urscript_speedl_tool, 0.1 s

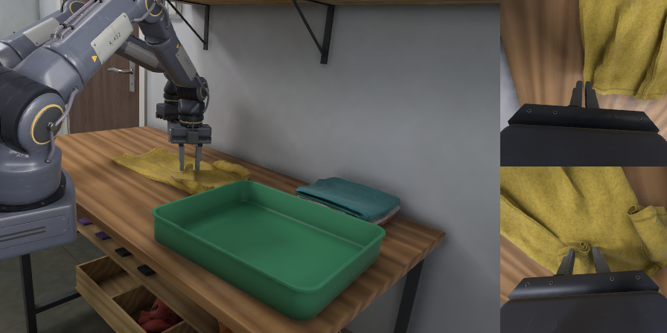R -147 358 1095, 0 100 0, 96 0 29, 34. L -234 335 1307, 0 100 0, -66 0 -75, 5. Base. Camera 392, 3 30 95, 100 -8 0

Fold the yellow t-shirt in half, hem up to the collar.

speedl(in_tool([-0.008, -0.005, -0.055, -0.01, 0.00, -0.17]), a=5) # right
rq_move(176) # right
speedl(in_tool([0.000, 0.000, 0.000, 0.00, 0.00, 0.00]), a=5) # left
rq_move(237) # left
set_base([0.000, 0.000, 0.00])
